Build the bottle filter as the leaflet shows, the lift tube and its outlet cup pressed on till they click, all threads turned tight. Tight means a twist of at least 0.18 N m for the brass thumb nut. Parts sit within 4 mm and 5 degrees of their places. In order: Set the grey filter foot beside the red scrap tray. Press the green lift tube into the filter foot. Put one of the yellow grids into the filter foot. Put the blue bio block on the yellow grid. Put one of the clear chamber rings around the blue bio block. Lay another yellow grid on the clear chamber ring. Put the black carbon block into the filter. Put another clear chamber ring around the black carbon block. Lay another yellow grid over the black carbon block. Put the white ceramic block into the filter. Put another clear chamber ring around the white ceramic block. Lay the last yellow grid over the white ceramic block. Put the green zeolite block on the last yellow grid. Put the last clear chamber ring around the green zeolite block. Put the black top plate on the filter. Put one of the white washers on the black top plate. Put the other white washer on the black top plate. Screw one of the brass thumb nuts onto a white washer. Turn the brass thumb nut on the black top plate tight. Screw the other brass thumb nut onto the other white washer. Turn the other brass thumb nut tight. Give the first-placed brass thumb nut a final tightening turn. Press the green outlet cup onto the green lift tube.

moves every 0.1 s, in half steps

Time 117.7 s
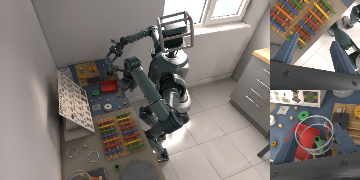C544 R444693541440551438428499569063e539662618 L489661412487598512564500577059e538643355

R500542500
R499558503
R501568502
R500572500
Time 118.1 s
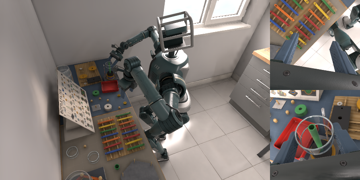C544 R444705542440551438428499569063e538663618 L489661412487598512564500577059e538643355

R500572500
R501566502
R501550502
R500532500
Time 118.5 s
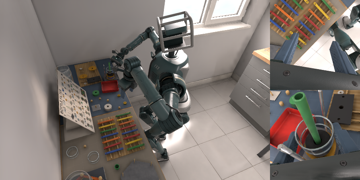C544 R444718542440551438428499569063e535665617 L489661413487598512564500577059e538643355

R498516501
hold
hold
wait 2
R502506499
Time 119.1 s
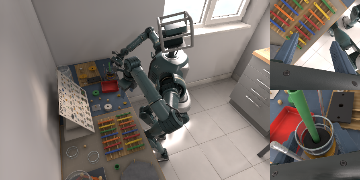C544 R443719542440551438428499569063e534665617 L489661412487598512564500577059e538643355

R502514499
R502522499
R500526500
R500526500
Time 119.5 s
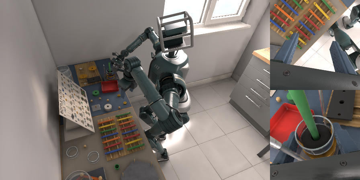C544 R444723542440551438428499569063e533666616 L489661412487598512564500577059e538643355

R500522500
hold
R500504500
hold
hold
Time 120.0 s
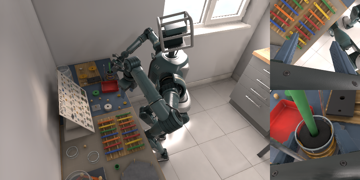C544 R444726541440551438428499569063e532667616 L489661412487598512564500577059e538643355

R500500500500500500511
hold
hold
hold
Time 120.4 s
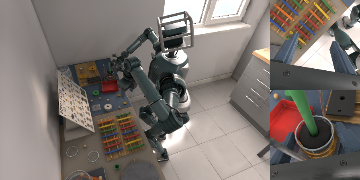C544 R444726541440551438428499569074e532667616 L489661412487598512564500577059e538643355

hold
hold
R507494508
R516486519
R530474533
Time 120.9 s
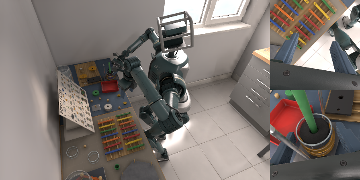C544 R446724544440551438428499569074e535668617 L489661412487598512564500577059e538643355

R543462543
R553448552
R560442556500500500514
R574458546500504500500
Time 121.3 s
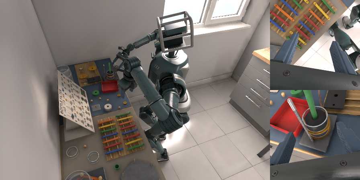C544 R458714555440551439428499570081e555670619 L489661413487598512564499577059e538643355

R571480532500510500500
R523494532501516497500
R462500534501522497500
R416502537501524497500
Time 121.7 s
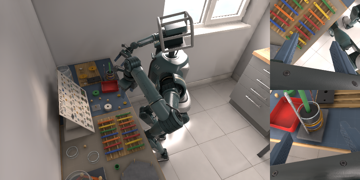C544 R459712562433552447438499578088e566670618 L489661412487598512564500577059e538643355

R399500533501522497500
R393500533501522497500
R391502534501522497500
R392504532502522499500
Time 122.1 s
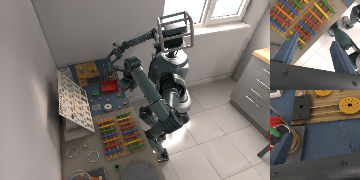C544 R437712569427553458450500587088e548668619 L489661412487598512564500577059e538643355

R393506529502520499500
R392512527502518499500e405490481 Le498500501
R391522523502514499500e402490474
R393530518502512499500
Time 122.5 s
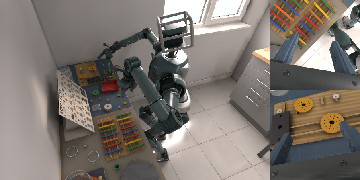C544 R414715574423554467460500592088e529667615 L489661412487598512564500577059e538643355

R400540513502508499500
R407542510500506500500
R419544508500504500500
R448538505
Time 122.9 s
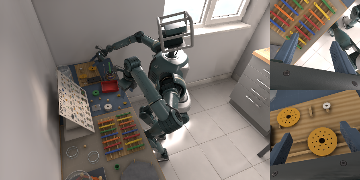C544 R396724576422555469464501593088e511672607 L489661412487598512564500577059e538643355

R477530502503502501500
R493518503
hold
hold
hold
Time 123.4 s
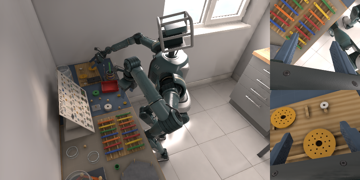C544 R395727576422555471465500594088e508674605 L489661412487598512564500577059e538643355

R500510500
R500522500
R500536500
R500540500498500501500
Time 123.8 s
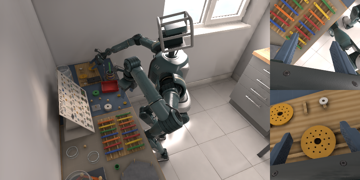C544 R394732576422555471465500594088e508677604 L489661412487598512564500577059e538643355

R502534499
R500520500
hold
R500504500
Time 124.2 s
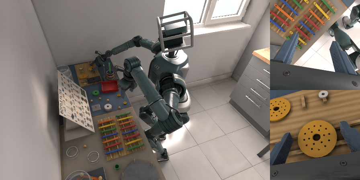C544 R394736576421554470465500594088e508680603 L489661412487598512564500577059e538643355

hold
R500500500500500500479
R500500500
hold
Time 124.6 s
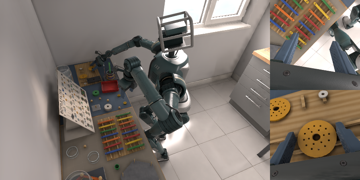C544 R394736576421554470465500594072e508681603 L489661412487598512564500577059e538643355

hold
hold
hold
R500500500500500500495
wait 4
R500488500
R504474499
R516454492500494500500
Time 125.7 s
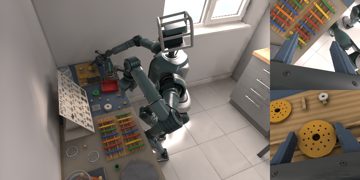C544 R395734576421554470465500594071e508679604 L489661412487598512564500577059e538643355

R529436482500486500500
R546424474499478498500
R558418467500474500500
R565416464500472500500
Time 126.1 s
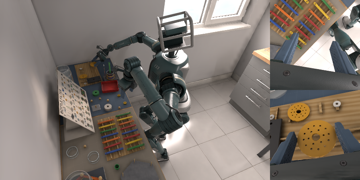C544 R404719571426554460452500588071e516673610 L489661412487598512564500577059e538643355

R565418464500470500500
R565416462498470501500
R565418462498470501500
R560424466499472498500
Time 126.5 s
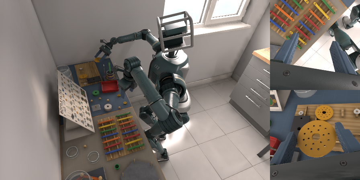C544 R417702564435554446436499577071e525669614 L489661412487598512564500577059e538643355

R555432470499476498500
R539452478498482501500
R525470486498488501500
R510486494
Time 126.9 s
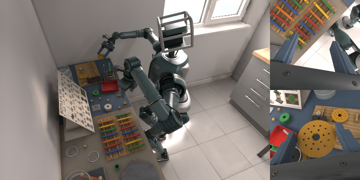C544 R426691559443554438426499567071e529667615 L489661412487598512564500577059e538643355

hold
R500500500
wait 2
R506500493
R514500486
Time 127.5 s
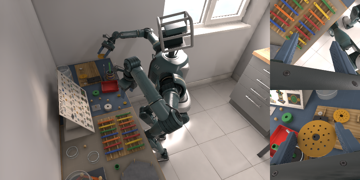C544 R427691558444554437426500567071e529667616 L489661412487598512564500577059e538643355

R527502475
R537502464
R546502452
R552502447
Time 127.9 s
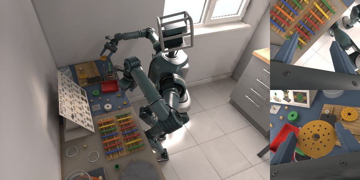C544 R434691551444554438426499567071e533667617 L489661412487598512564500577059e538643355

R551502450
R543504457
R529506469
R517510483
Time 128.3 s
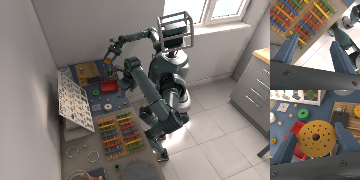C544 R443692542444554438426499567071e537667617 L489661412487598512564500577059e538643355

hold
hold
hold
hold
R500502500502500499500
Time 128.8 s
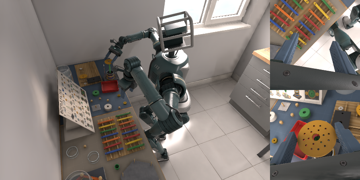C544 R444693541444554437425500567071e537667618 L489661412487598512564500577059e538643355

R500508500
R500514500
R500520500
R498526501
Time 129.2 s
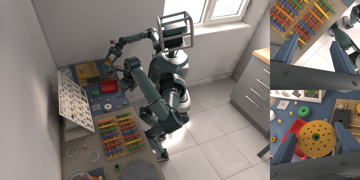C544 R444696541444555438425499567071e537667618 L489661412487598512564500577059e538643355

R498544501
R500560500e496502501
R501572502
R501570502
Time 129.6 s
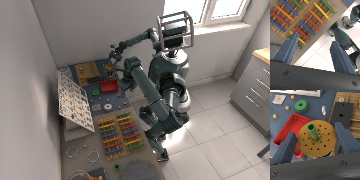C544 R443707541444555438425499567071e536668617 L489661412487598512564500577059e538642355

R500566500
R500552500
R500536500
R501524502
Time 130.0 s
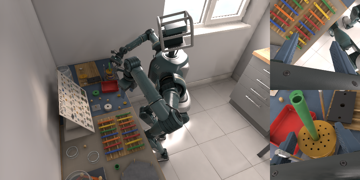C544 R443718541444555438425499567071e535670617 L489661412487598512564500577059e538642355

R500512500
hold
hold
hold
R500500500500500500511
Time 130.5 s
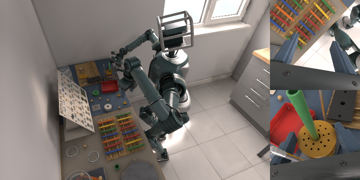C544 R443720541444555438426499567071e534671617 L489661412487598512564500577059e538642355

hold
hold
hold
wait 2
R508494510
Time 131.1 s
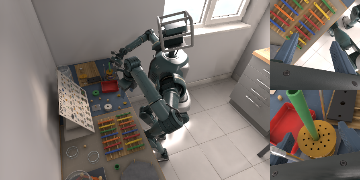C544 R443720541444555438426499567082e534671617 L489661412487598512564500577059e538642355

R519488521
R534472536
R544456547500500500491
R549440554
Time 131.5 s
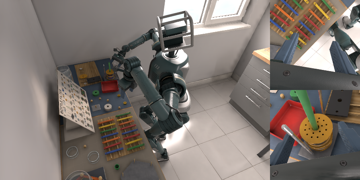C544 R449714548444555438426499567080e544668619 L489661412487598512564500577059e538642355

R551430547e581488505
R532424500504498499500e539496502
R510424449505498496500
R495424420505498496500
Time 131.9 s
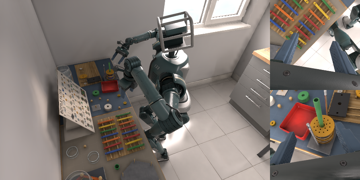C544 R457699549445557439425498566073e553667619 L490661413487598512564500577059e538643355

R492430413504498494500
R492438409506500493500e407492487
R490448403507500495500e397482478
R490464397507498495500e390478470
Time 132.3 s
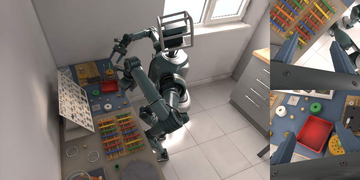C544 R455686530447561441425499566073e535665617 L489661413487598512564500577059e538642355

R492480391506498493500e384472457
R492492391506500493500
R491498390506500493500
R490502388508498493500
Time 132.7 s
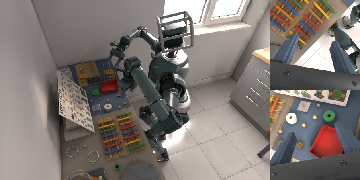C544 R453683507451567444424499565073e510659606 L489661412487598512564500577059e537643355

R490504388508498493500
R491512390507500495500e410478408
R493524393507500495500e423480401
R494544402507498495500
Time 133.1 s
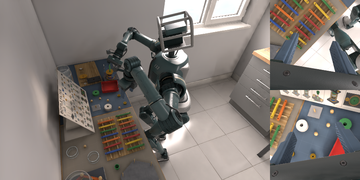C544 R451686484455572447424499564073e491655587 L489661412487598511564500577059e537643355

R493564410507498495500
R494580425505498496500
R495590433503498497500
R495594438503500497500
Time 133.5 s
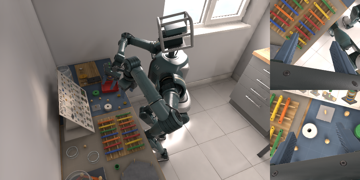C544 R450701467458575450423499563073e481660570 L489661412487598512564500577059e537643355

R495594438503500497500e475544430
R497588443503500497500e483540434
R497580454503498497500e488538449
R497562471
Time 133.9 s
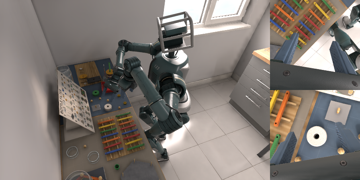C544 R449720455460578452423500563073e477669556 L489661412487598512564500577059e537643355

R499540487
R501520497
R500506500
hold
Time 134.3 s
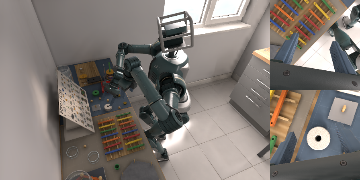C544 R449726453461578451422500563073e476672554 L489661412487598512564500577059e538643355

hold
R500514500
R498528501
R500548500
R500556500
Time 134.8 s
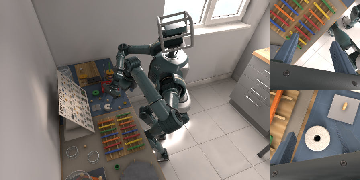C544 R448731453461578451422500563073e477676554 L489661412487598512564500577059e538643355

R502552499
R500534500
R502518499
hold
